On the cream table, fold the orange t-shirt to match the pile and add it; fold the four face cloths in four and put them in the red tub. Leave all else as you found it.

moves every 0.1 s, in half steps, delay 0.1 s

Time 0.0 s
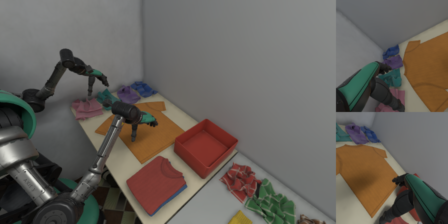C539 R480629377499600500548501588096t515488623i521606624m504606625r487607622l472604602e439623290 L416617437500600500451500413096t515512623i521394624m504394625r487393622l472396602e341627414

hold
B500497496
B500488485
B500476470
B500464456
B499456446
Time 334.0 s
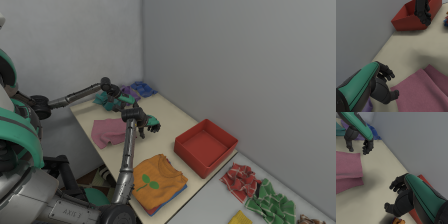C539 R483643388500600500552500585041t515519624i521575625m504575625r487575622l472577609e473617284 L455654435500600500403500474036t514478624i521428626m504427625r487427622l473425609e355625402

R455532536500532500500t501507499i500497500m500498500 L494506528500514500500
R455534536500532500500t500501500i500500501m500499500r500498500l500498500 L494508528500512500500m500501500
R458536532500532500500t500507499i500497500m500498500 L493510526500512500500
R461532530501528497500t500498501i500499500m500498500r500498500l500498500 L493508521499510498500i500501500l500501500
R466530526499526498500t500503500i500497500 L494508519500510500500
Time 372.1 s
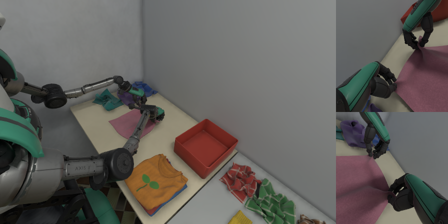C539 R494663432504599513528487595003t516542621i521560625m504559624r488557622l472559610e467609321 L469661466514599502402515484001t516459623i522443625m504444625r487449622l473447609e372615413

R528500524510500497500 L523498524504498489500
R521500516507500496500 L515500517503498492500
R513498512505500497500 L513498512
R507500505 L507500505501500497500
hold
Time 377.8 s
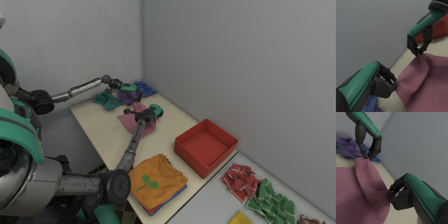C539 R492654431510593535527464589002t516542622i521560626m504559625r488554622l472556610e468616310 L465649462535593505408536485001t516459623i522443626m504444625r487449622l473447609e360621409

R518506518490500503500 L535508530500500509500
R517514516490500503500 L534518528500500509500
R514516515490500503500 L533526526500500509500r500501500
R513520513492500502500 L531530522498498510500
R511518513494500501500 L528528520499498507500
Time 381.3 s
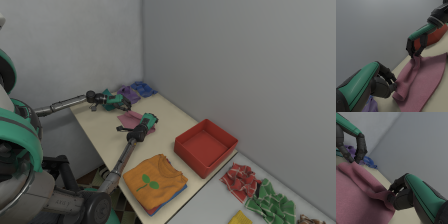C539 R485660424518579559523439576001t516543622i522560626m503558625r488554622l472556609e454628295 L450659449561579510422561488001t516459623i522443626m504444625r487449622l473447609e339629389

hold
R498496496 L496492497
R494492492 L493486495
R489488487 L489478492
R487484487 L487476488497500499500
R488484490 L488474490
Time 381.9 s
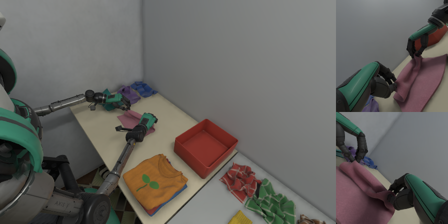C539 R484659422518579559523439576001t516543622i522560626m503558625r488554622l472556609e454628293 L448656447561579510422561488001t516459623i522443626m504444625r487449622l473447609e336629388

R491488491 L489482492
L494490496
hold
hold
hold
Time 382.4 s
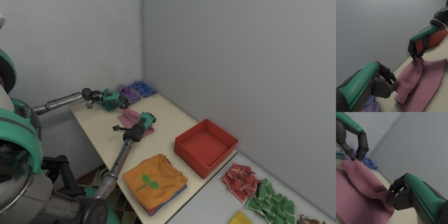C539 R482657421518579559523439576001t516543622i522560626m503558625r488554622l472556609e453629291 L446653446561579509422561487001t516459623i522443626m504444625r487449622l473447609e334628388

hold
R497498499 L499500498501500502500t500487495i498510496
R496500497498500501500t500506498i499491497m501497499r500501500l500501500 L497500499500500504500t500491497i499508497m500502499r500498500l499499500
R496500496496500502500t499497501i499497499m501500500r500505500l500505500 L495500498t499500500i499502499m500499500r500494500l499494500
R496500493494500501500t499488502i499503499m500505500r500509500l500508500 L494500496498500505500t499509501i500496499m500494500r501492499l500489500
R496500491494500501500t499490502i499501500m500502500r500506500 L491502496499500507500t499507501i500498499m500497500r500493500l500494500
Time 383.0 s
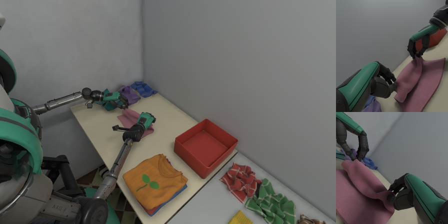C539 R481657420517580558523440577004t516541623i522560625m504559625r488557621l472558609e453629291 L446653446559580509421560487002t516460623i521442626m504443625r487446622l472443609e333628388

R496500491492500502500t499485502i500508500m500508500r500509500l500508500 L491502496499500507500t499512501i500492500m500492500r500490500l500493500
R493500490493500504500t500495501i500503501m500503500r500503500l501504500 L491502496499500507500t500505501i500497501m500497501r500495501l500497500
R493498490493500504500t500493500i500507500m500507500r500508500l501508500 L491500496499500507500t500508500i500493500m500492500r500491500l500492500
R490498489493500504500t500499500i500501500m500501500r500502500l500502500 L490500494500500509500t500502500i500498500m500498500r500497500l500496500
R491496487492500502500t500494500i500506500m500506500r500507500l500507500 L487498493498498510500t500506500i500493500m500493500r500493500l500492500
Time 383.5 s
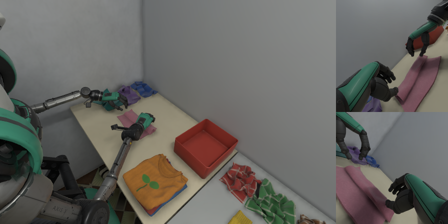C539 R480657418515584552524445580025t515527625i521567626m504567625r487567622l473569610e455628289 L443654445554584509417554487023t515472624i521435625m504434625r488434622l472433609e330627389

R488494481490500503500t500499500i500501500m500501500r500501500l500501500 L485494492498498510500t500502500i500498500m500498500r500498500l500498500
R483488475488500504500t500494500i500506500m500506500r500506500l500507500 L482490491499498512500t500506500i500494500m500494500r500494500l500494500
R479482472488500504500t500499500i500501500m500501500r500501500l500501500e514494479 L480490487497498513500t500502500i500498500m500498500r500498500l500499500
R480482470488500504500t500493500i500506500m500506500r500506500l500506500e514494479 L479488486497498513500t500505500i500495500m500495500r500495500l500495500
R484482472488500504500t500498500i500501500m500501500r500501500l500501500 L480488487496496511500t500502500i500498500m500498500r500498500l500498500
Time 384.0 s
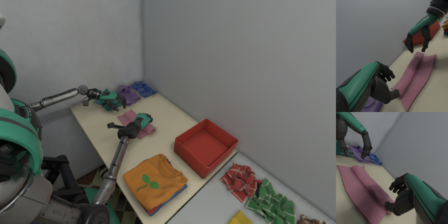C539 R476654412513588545526453585035t515522625i521572626m504572625r487573622l472575610e457628285 L439653442545589508413546484034t515478624i521429625m504428625r487428622l472426609e327625388

R486486476490498503500t500494500i500505500m500505500r500505500l500505499 L485490492498496510500t500504500i500497500m500497500r500497500l500496500
R490488485494498501500 L490494494
R494496492496500502500t500497500l500503500
L497500499
R500500500
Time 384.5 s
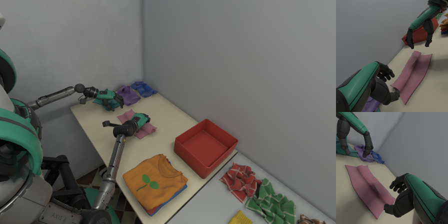C539 R473652407511591539526459587046t515516625i521577626m504577625r487578622l472580609e458627283 L436651441540591508411541482041t515482624i521425625m504425625r487425622l472422610e325625388

hold
hold
R504500503497502499500 L505500502500496504500
R506500508494504501500t500502500i500499500r500498500l500498500 L510502506497492508500t500498500r500501500l500501500
R512500516488508504500m500498500 L519502511497484513500t500499500i500501500m500501500
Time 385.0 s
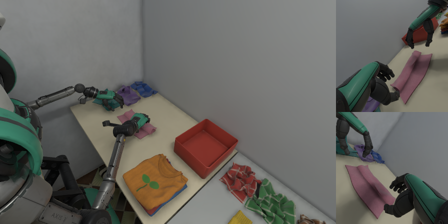C539 R473652408512592538527460588046t515516625i521577626m504577625r487578622l472580609e458627284 L436651441538592509410539481041t515482624i521425625m504425625r487425622l472422610e327626388

R519502520483512506500t500503500i500497500m500497500r500497500 L524504517495478516500t500498500i500502500m500502500r500502500
R524504526479514508500t500504500m500499500l500498500 L530506521494474519500t501495500m500501500r500501500l500502500
R525506528479516508500t501509498i500495499m500498499r500497500l500497500 L532508524493472521500t500498500m500502500r500501500
R525506528478516509500t500502500i500498500m500499500e515482562 L532510524491470522500t500495500i500502500r500501500
R523508524478516509500t500505499i500496499m500497499r500498500l500498500e528474556 L529510522490470521500t500501500i499500500m501500500
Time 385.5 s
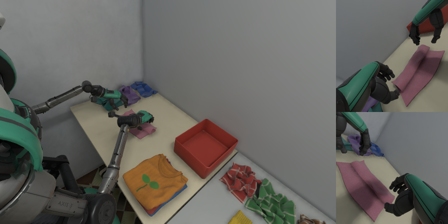C539 R478654413509597522539476589035t515523624i521573625m504575625r487574622l472576609e459625298 L442653446522597509411524461035t515478624i521427625m504427625r487426622l472424610e343630389

R521508521481512507500t500498500i500500501m500499500e529472548 L524510517491476518500i500501500m500501500l501501500
R517510516486510507500t500502500i500498500e519476538 L520510513492482515500
R512510510489508505500t500497501i500501501m500499501e514480529 L513512509495486512500
R506514508491508504500e511484521 L507516505496490509500
R505520506493506504500i500501500 L504522504496492506500
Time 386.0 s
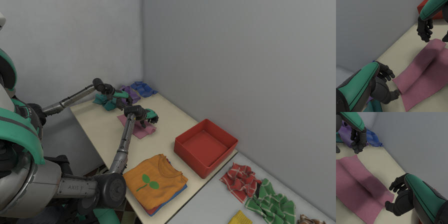C539 R483656416505600508548491587034t515523624i521571626m504573625r487573622l472575609e464619307 L447657450507600505418508444035t515478624i521428625m504428625r487427622l473425610e354630390

R505524506493506504500 L504526504496494506500
R507528505493504504500 L504528504496494506500
R504528504495504503500 L504528503496494506500
R504526503497504504500 L503526501496496504500
R502524504497504504500 L503522501497496504500
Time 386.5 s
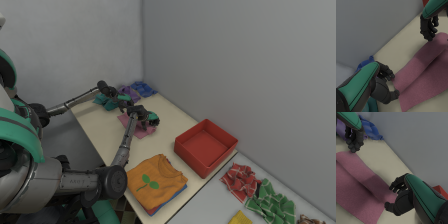C539 R484663418502600502553498585035t515522625i521572626m504572626r487573622l472575609e463618311 L448663450501600501421502439035t515478624i521428625m504428625r487427622l473425610e358630390

R503518501 L501516502
R503512501498502501500 L501510502499498503500
L501506502
L500502500500500500500
hold
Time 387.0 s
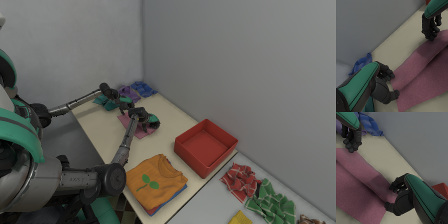C539 R485667418500600500554500584035t515522625i521572626m504572626r487573622l472575609e463618312 L448667451499600500422499438035t515478624i521429625m504428625r487427622l473425610e359630390

hold
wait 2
Rt500501500i500499500m500499500r500499500l500499500 Lt500499500r500502500l500501500
Lt500495499i500502500m500501500r500506500l500506500
Lt501491498i500504499m500502499r500506500
Lt501490498i500505499m500503499l500505500
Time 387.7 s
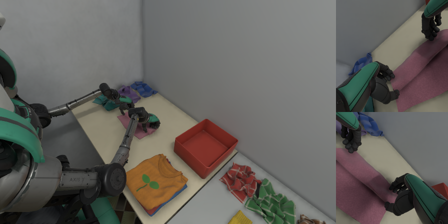C539 R485666418500600500554500584034t515522625i521571626m504571626r487572622l472574609e463618312 L448667450500600500421500438032t515476624i521429625m504429625r487431622l473429610e358630390

Rt500503500i500497500m500497500r500497500l500497500 Lt501491498i500505499m500503499r500503500
Rt500508498i500496499m500498499r500493500l500493500 L501500502t501488497i500507498m500504499l500502500
R501500502t501515497i500492499m500496499 Li499507499m500504500r500502500l500502500
Rt501516496i500491498m500495499r500495500l501494500 Lt500494499i500504500r500502500l500502500
Rt501512497 Lt500496500i500503500m500503500r500503500l500503500
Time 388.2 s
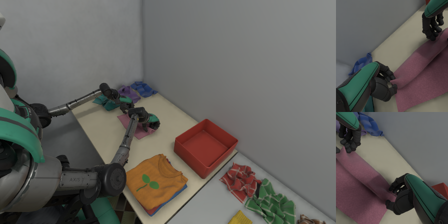C539 R485667418500600500554500584019t516533623i521565625m504568625r487566622l472568610e463618313 L448667451500600500421500438010t517461621i521438623m504434624r488435622l473433610e359630391

Rt501510497i500494498m500495499r500497500l500496500 Lt500495499i500504499m500504499r500503500l500503500
Ri500495499m500496499r500497500 L500498500t500494498i500505499m500505499r500503500l500504500
R499500503t500506498m500496499r500497500l500497500 L501500502t500494498i500505499r500503500
Ri499495499m500496499r500497500 Li500505499m500504500
Rt500506498l500498500 L501500502t500494498i499505499r500502500l500502500
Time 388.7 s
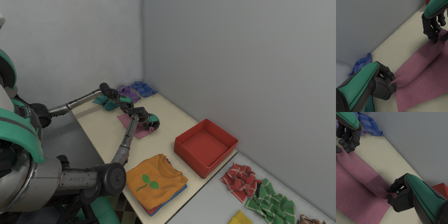C539 R485666418500600500554500584005t517541621i521559624m504563624r488561622l472563610e462618313 L448667451500600500421500438005t517459621i521440624m504438624r488440622l473438610e359630391

Rt500507498m500497500r500498500 Lt500493498i499506499m501504500r500502500
R501500502i500495499m500497500r500498500l500498500 L503500501t500492498r500502500l500502500
Rt500507498m500496499 Li500507498m500504499r500502500l500502500
Rt500508498i500494499r500498500l500498500 Lt500491497r500502500l500503500
Rt500508497i500493498m501496499 Lt500490497i500508498m500505499r500502500
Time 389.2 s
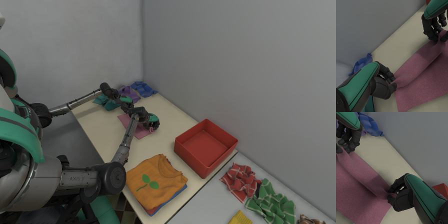C539 R485667419500600500554500584004t517541621i521559624m504561624r488558622l472560609e462618313 L448666451500600500421500438003t517459622i521441625m504440625r488443622l472441610e359630391

Rt500509497m501496499r500498500l500498500 Lr500502500
Ri500492498m501495499 Lt500490496
Lt500489496i500510497m500505498r500502500l500502500
Rr500499500l500499500
Rt500511496i499492497m500495499r500498500l500499500 Lm500505498
Lt500488496m500506498r500501500
Rl500499500 Ll500501500
Ri499491497 Lt500487495r500501500
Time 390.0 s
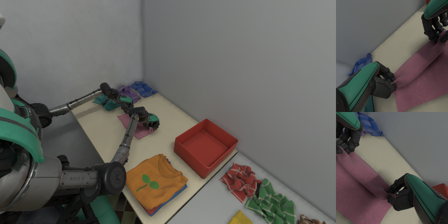C539 R485666419500600500554500584002t517541622i521558625m504559625r488554622l472557609e462618313 L448666451500600500421500438002t517459623i521441625m503442625r488447622l472445610e359630391

Rt500512496r500499500l500499500 Li499511497r500501500
Lr500501500
Rm500495498 Lm501506498l500501500
Ri500490497r500499500l500499500 Lt500486495i499511496r500501500
R502498499t500512495m500494498 L501498502r500501500
R503492501 L502490504l500501500
R504480503499502498500 L504480504501502497500t500485494m500506497r500501500
R503466505499504498500t500513495i499489496r500499500l501499500 L508466507i500512496
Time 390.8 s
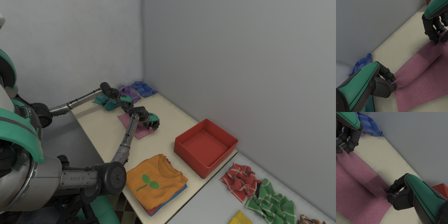C539 R485665419500600500555500584001t517542623i522558626m504558625r488553622l472555609e463617313 L449665452500600500421500438002t517459623i521442626m504443626r488449622l472447610e360630391

R504452507502504499500 L512454510501504497500
R505444506502506499500 L513442512503504496500
R507442505502506499500 L513442512503504496500l500501500
R506442508502506499500 L514440511501504497500
R508442507503506496500 L514442511501504497500
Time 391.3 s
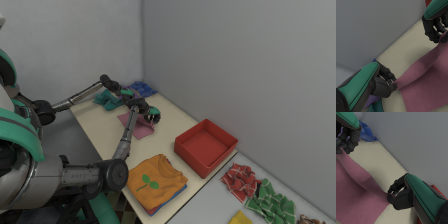C539 R487652421501600502558498581001t517542623i521558625m504558625r487552622l473554609e464615316 L452652454503600502419503441002t517459623i522442626m504443625r488449622l472448610e363628396

R508442507 L513442512501504497500
R508440507504504498500 L513442512503504496500
R509436509504504498500e516480514 L515436513
R511434508504504498500 L515432513503502496500
R512430510503504496500 L516430514503502496500
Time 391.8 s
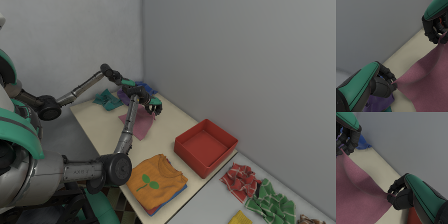C539 R489636423504600504561494579001t517542623i521558626m504558625r487552622l473554609e467611319 L456636457505600503418506443001t517459623i522442626m504443625r488449622l472448610e368624402

R512432510503504496500e516472519 L516430514503502496500
R510434511503504496500e528462515 L515434513503502496500
R511438508504504498500e527464513 L514438511
R510446506 L512446510501502497500
R507456505502502499500 L510456506501502497500
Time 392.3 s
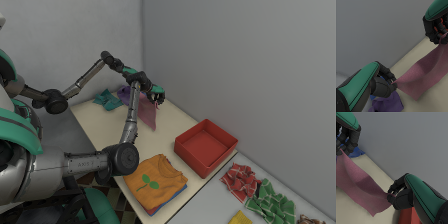C539 R492621425506600507564491576001t517542623i521558626m504558625r487552622l473554609e472604322 L460620461508600505417509445001t517459623i522442626m504443625r488449622l472448610e374619408

R504468504 L505470506
R501482502 L504482503
R502492499 L501492502
hold
hold
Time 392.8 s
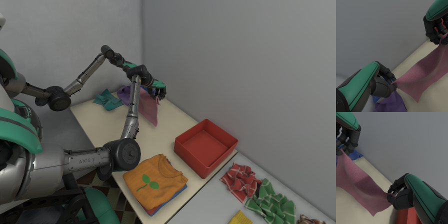C539 R492616426507600507564490576001t517542623i521558626m504558625r487552622l473554609e473602324 L460616462509599505417510445001t518459623i522442626m504443625r488449622l472448610e376617409

hold
hold
hold
hold
hold
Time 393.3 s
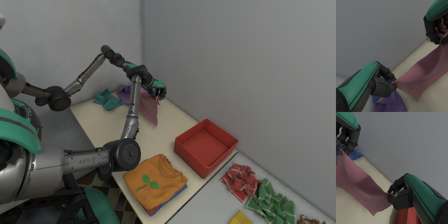C539 R492616426507600507564490576001t517542623i521558626m504558625r487552622l473554609e473602324 L460616462509599505417510445001t518459623i522442626m504443625r488449622l472448610e376617409

hold
R498498501
R498498501502502499500
hold
R500500500500500500500
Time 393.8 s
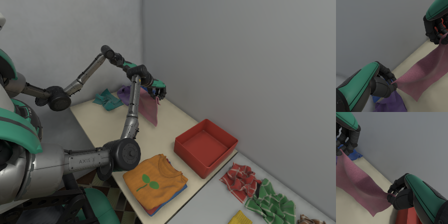C539 R492616426507599508565490576001t517542623i521558626m504558625r487552622l473554609e473602324 L460616462509599505417510445001t518459623i522442626m504443625r488449622l472448610e376617409

hold
hold
hold
R510502506 L508502507
R519506515 L519506515
R530512525502502499500 L531512527
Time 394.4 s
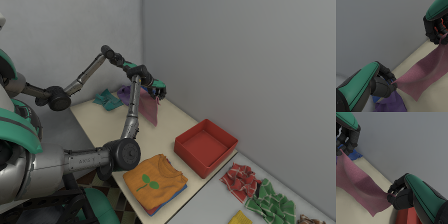C539 R494617427507600507564490576001t517542623i521558626m504558625r487552622l473554609e473601325 L461616463509599506417510445001t518459623i522442626m504443625r488449622l472448610e377616410

R536518531 L538518532
R537522529 L536522531
R527524522 L527526522
R512532510 L512534510
R499538498499500503500 L499540498500500500500
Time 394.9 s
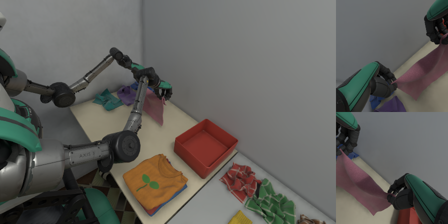C539 R501622433507599508565490575001t517542623i521558626m504558625r487552622l473554609e471598329 L469622469508600505417510445001t518459623i522442626m504443625r488449622l472448610e382613411

R488544490497500504500 L488542490499500503500
R484538486497500504500 L485538487497498504500
R479530481496500502500 L480530483498498505500
R476518478496502502500 L475518477497500504500
R469512473 L470510470
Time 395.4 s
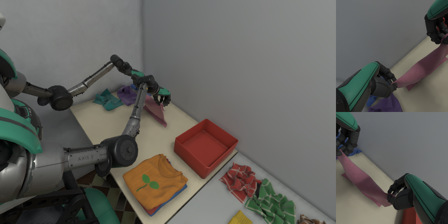C539 R498631430505600505565493575001t517542623i521558625m504558625r487552622l473554609e470603326 L466631466506600504417507445001t517459623i522442626m504443625r488449622l472448610e377617408

R464508469497500504500 L464508469499500503500
R462508468e502520472 L462508468497500504500
R462506468497500504500 L462508468497500504500
R463510467496500502500 L463510467497500504500
R464510469496500502500 L463510467498500505500
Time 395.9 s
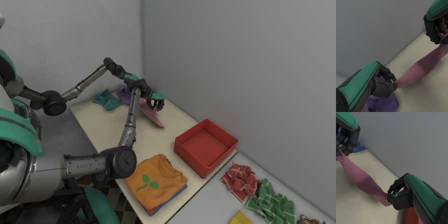C539 R489633422503600504566495575001t517542623i521558625m504558625r487552622l473554609e469609319 L457634458504600502417505445001t517459623i522442626m504443625r488449622l472448610e369623404

R464510469496500504500 L464508469
R464508469 L466510468497500504500e476518478
R466510472497500504500 L467510470497500504500e478516478
R469512473 L471512472
R472516476 L472514476
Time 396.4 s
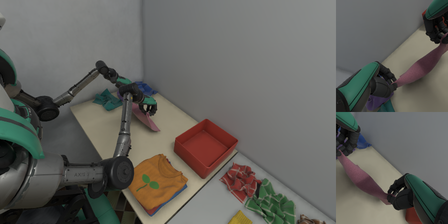C539 R480636415501600501566499575001t517542623i521558625m504558625r487552622l473554609e468614313 L448636451501600501417501444001t517459623i522442626m504443625r488449622l472448610e362627398

R473522478 L475522477498502501500
R475522481 L476524478
R478524482498500501500 L479524481
R483520484 L484520486
R489516487 L488516490
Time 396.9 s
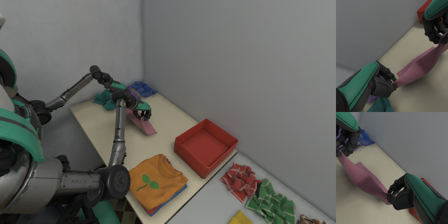C539 R474642409500600501566500575001t517542623i521558625m504558625r487552622l473554609e466618308 L442642445501600500416501445001t518459623i522442626m504443625r488449622l472448610e355629393

L493508495
hold
R498500501
hold
hold
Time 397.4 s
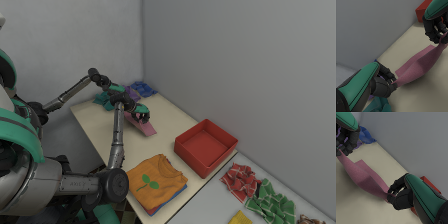C539 R473643408500600500566500575001t517542623i521558625m504558625r487552622l473554609e465618308 L441643444501600500416501445001t518459623i522442626m504443625r488449622l472448610e354630392

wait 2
R496506496500502500500 L498506496
R490514489500504500500 L494514492500504500500
R479526481500506500500 L489526487501506502500
R475534477500508500500 L484532486501508502500
R471540474500508500500 L483536484498508501500
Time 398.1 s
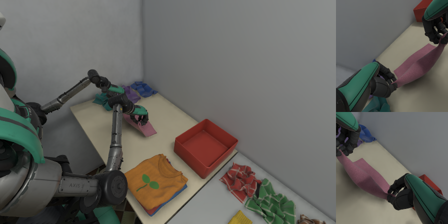C539 R470647406500600500568500573001t517542623i521558625m504558625r487552622l473554609e463621305 L440647443500600501415500447001t518459623i522442626m504443625r488449622l472448610e351630390

R472540476500508500500 L483536484498508501500
R475536477500506500500e490512480 L486536485
R476536478497504499500e493510481 L486536485500504500500
R480532483 L489532487
R485524487500502500500 L491524491500502500500
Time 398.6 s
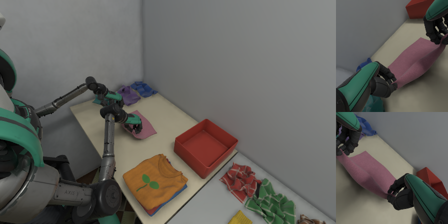C539 R463657400500600500572500569001t517542623i521558625m504558625r487552622l473554609e460624300 L436656439500600500412500452001t518459623i522442626m504443625r488449622l472448610e345631386

R497514495 L499516498
R506508504 L510506506
R519504511 L522502513
R524500517 L527500518
R527500518 L528500520
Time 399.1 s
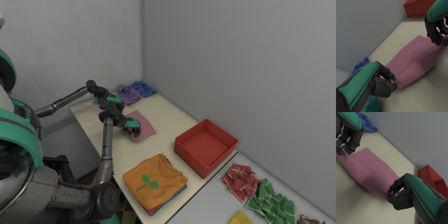C539 R465660400500600500573500569001t517542623i521558625m504558625r487552622l473554609e460624300 L438659440499600500412499452001t518459623i522442626m504443625r488449622l472448610e347631388

R527502518 L528500520
R527506518 L528506520
R527510518 L528512520
R527514518 L528516520
R527516518 L528518520
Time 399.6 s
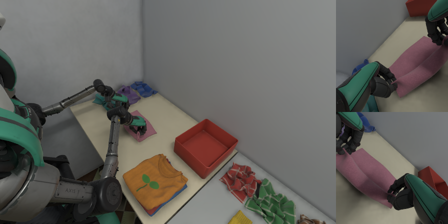C539 R471661405500600500572500569001t517542623i521558625m504558625r487552622l473554609e461623303 L445661445499600500412499452001t518459623i522442626m504443625r488449622l472448610e354630392

R521514514 L521518514
R514510511 L513514509
R507504505 L507506505
hold
hold
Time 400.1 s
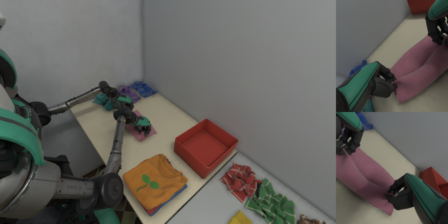C539 R475664408500600500572500569001t517542623i521558625m504558625r487552622l473554609e462622305 L449664448499600500412499452001t518459623i522442626m504443625r488449622l472448610e357629393

hold
R496488497 L496488496
R494476496500498500500 L490474494500498500500
R490456494500496500500 L483456488502496499500
R488442490500494500500e516492496 L479444486500494500500
R484434490500494500500e517490498 L476436483500494500500
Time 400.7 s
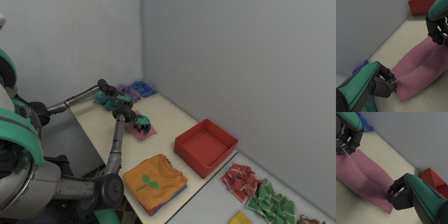C539 R474658407500600500571500570001t517542623i521558625m504558625r487552622l473554609e463621305 L447658446500600501413500451001t518459623i522442626m504443625r488449622l472448610e355630392

R483436488500494500500e513490500 L476434483499494498500
R482438487500496500500e509494500 L473438482
R482438487502496499500e509494500 L473438482502496499500
R477438485502496499500 L471438478502496499500
R474434484502496499500 L471434477503498496500
